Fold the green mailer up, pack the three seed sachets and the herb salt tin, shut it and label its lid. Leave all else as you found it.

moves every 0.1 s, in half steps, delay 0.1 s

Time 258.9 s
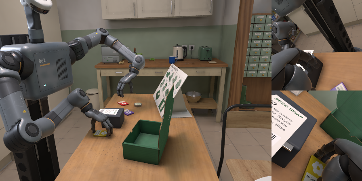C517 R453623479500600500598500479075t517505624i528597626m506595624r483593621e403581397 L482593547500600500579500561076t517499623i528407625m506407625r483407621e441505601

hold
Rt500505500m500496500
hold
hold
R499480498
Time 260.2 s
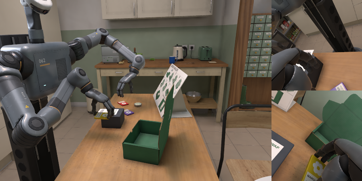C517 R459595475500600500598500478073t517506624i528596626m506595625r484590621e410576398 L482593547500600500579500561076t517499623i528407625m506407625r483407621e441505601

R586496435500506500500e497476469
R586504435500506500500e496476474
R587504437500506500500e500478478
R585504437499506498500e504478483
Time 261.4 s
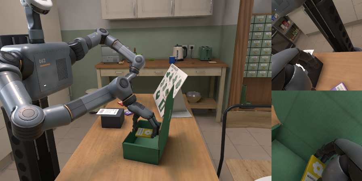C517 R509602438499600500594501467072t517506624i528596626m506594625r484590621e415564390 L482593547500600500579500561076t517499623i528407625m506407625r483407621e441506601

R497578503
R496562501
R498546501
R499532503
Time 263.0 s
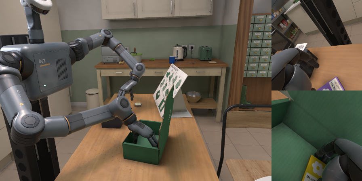C517 R509622438500600500594500467077t517503624i528599626m506596625r483592621e411571393 L483607547500600500579500561076t517499623i528407625m506407625r483407621e447507598

R502430499t500488499i501505498m500508500r499510500
R500412500t500490499i501506498m500504500e513468484
R497414497500498500500e513466482 Le499504503
R489420487500492500500i500503499e497470471
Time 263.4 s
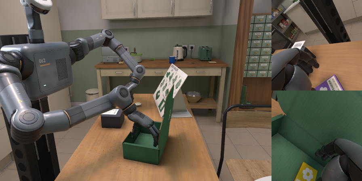C517 R509607438500600500594500467093t517492623i529601625m506603625r482602621e413568391 L483609546500600500579500562076t517499623i528407625m506407625r483407621e449508597

R478428472501484497500i500501500 L500500500
R466444455500474496500i500499500
R458462446500466496500
R454474441500464496500
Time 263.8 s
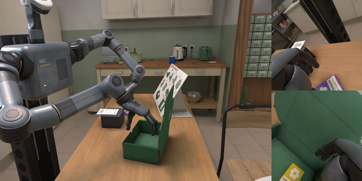C517 R504594431503600500598497481094t517491623i529602625m506602625r482602621e408562382 L483609547500600500579500561076t517499623i528407625m506407625r483407621e449509598

R454476443502466495500
R454476443502466495500
R454476443500464496500
R452476441500464496500e421436462
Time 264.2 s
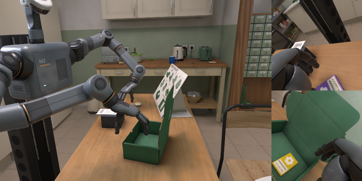C517 R494588419507600502599493508094t517491623i529601625m506602625r482602621e391555371 L483609546500600500579500562076t517499623i528407625m506407625r483407621e449509598

R452476441500464496500
R454474441502464495500
R454476443503466497500
R454476443500466496500
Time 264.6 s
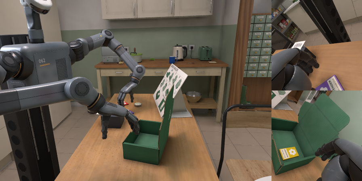C517 R484583406510599505593488534094t517491623i529601625m506602625r482602621e374541364 L483609546500600500579500562076t517499623i528407625m506407625r483407621e449509598

R458476446500468496500
R474484465501480497500
hold
R499502498501498502500
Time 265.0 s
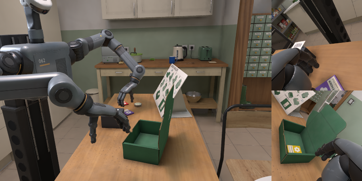C517 R477579397513599507585485550094t517491623i529601625m506602625r482602621e364529363 L483609546500600500579500561076t517499623i528407625m506407625r483407621e449509598

hold
hold
L499520496
L495540493
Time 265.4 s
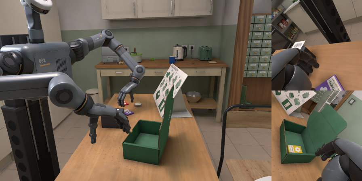C517 R477579397512599508585486551094t517491623i529601625m506602625r482602621e364529363 L483609546500600500579500562076t517499623i528407625m506407625r483407621e449509598

L495550493
L498548494
L498538494
L497528497
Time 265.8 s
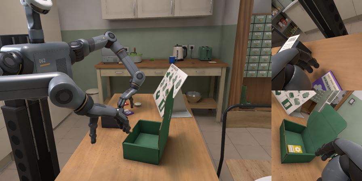C517 R477579397512599508585486551094t517491623i529601625m506602625r482602621e364529363 L482619545500600500579500562076t517499623i528407625m506407625r483407621e454512595

L497522499
L500520500
L502516499500502500500
L503518501m500499501
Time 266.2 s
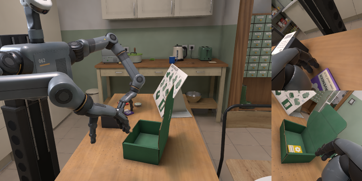C517 R477579397512599508585486551094t517491623i529601625m506602625r482602621e364529363 L481623544499600499579501561075t517499623i528407625m506408624r483407621e456514594

L503520501
Lm500498501
hold
Lm500497502
L503518503t499495501i500502500m500503502r500503500
L503510503t500493500i500505500m500505501r500505500
L503502503
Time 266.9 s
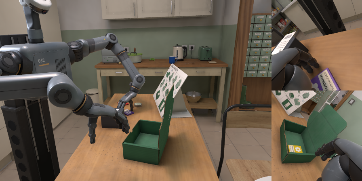C517 R476579397512599508585486551094t517491623i529601625m506602625r482602621e364529363 L481623544499600499579501561076t517500623i528407625m506408624r483407621e457514594

L503500501i500505500r500505500
Lt500494500i500505500m500505500r500505500
Lt500494500i500505500m500505500r500505500
Lt500494500i500505500m500505500r500505500
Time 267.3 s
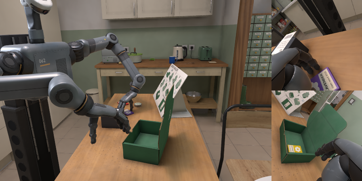C517 R477579397512599508585486551094t517491623i529601625m506602625r482602621e364529363 L482623544499600499579501561064t517493623i527414625m506412624r484414621e457514594

Lt500495500i500505500m500505500r500505500
Lt500495500i500505500m500505500r500505500
Li500505500m500505500r500505500
Lt500501500i500499500m500505500r500505500
